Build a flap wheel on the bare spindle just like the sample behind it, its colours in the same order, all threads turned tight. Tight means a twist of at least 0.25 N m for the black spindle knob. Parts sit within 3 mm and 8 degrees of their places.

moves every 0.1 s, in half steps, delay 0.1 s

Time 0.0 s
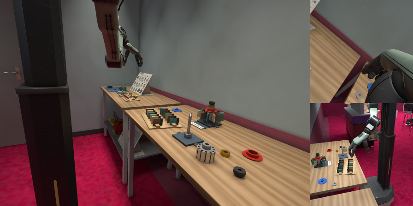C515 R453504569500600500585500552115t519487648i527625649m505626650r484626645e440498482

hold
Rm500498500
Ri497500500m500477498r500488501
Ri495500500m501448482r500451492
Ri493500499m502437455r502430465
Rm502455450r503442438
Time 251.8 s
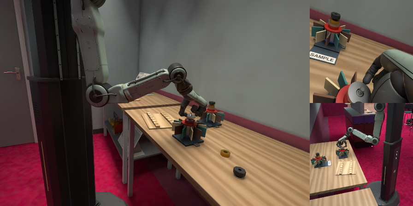C515 R551564428496597522598500520025t522526629i522587630m508554576r486552567e444538409

R501504498
R501504498
R500506500
hold
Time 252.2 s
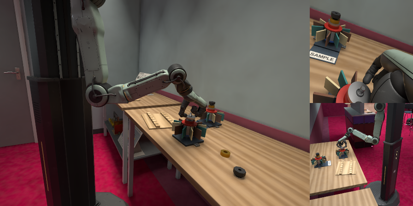C515 R551566428496597522598500520025t522526629i522587630m508554576r486552567e443538409

R500502500
R500502500
R500504500
R501506498
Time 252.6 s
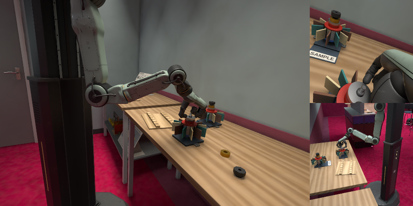C515 R551566428496597522598500520025t522526629i522587630m508554576r486552567e443538409

R501506498
R500504500
R500504500
R500504500
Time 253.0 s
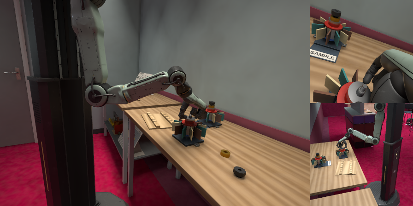C515 R551568428496597522598500520025t522526629i522587630m508554576r486552567e443538409

R500504500
R500504500
R501506498
hold
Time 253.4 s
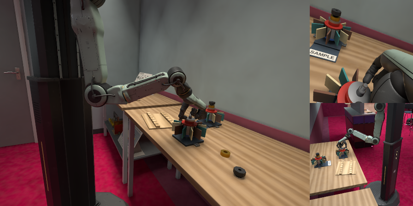C515 R551568428496597522598499520025t522526629i522587630m508554576r486552567e443538409

hold
R500502500
R500500500
R503502499
hold
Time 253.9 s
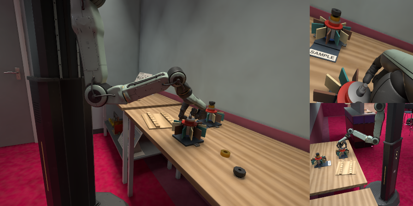C515 R551568428496597522598500520025t522526629i522587630m508554576r486552567e443538409

R500504500
R500506500
hold
R503504499t502514495i502488496
R503502499
R501502498
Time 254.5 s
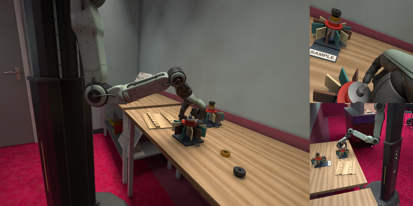C515 R551568428496597522598499520025t522526629i522587630m508554576r486552567e443538409

R499500497
R502498501
R502500501
R502502501
